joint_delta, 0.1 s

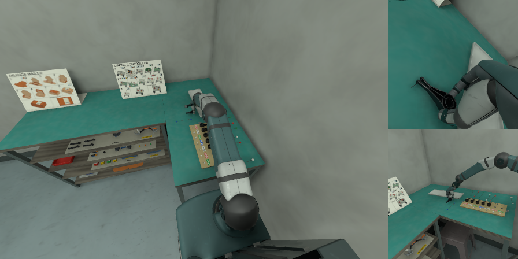R joints 5 66 55 22 0, 822 -47 25, 0 0 -100, 100 -8 0, 13, tips 15 28 125, 16 68 125, 6 44 68. Torso joints 618. Base. Head -14 49. Camera 16 154 746, 64 -16 -75, -25 -97 0

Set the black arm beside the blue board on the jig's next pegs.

R502461518524517487t501507498i501494499m500501499 B500500500
